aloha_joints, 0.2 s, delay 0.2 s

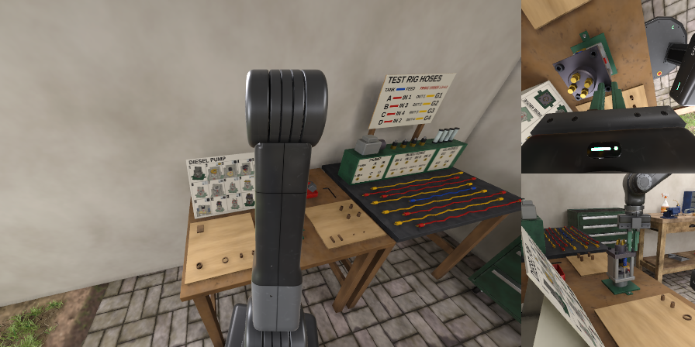R joints -7 22 103 0 55 91, 449 -21 163, 0 0 -100, -100 -10 0, 12. Torso joints 458. Base. Camera -80 11 700, 83 11 -55, 13 -99 0
[-0.116, 0.390, 1.797, -0.005, 0.952, 1.595, 0.11, 0.458, 0.000, 0.000, 0.000]

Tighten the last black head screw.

[-0.116, 0.390, 1.795, -0.001, 0.957, 2.480, 0.00, 0.458, 0.000, 0.000, 0.000]
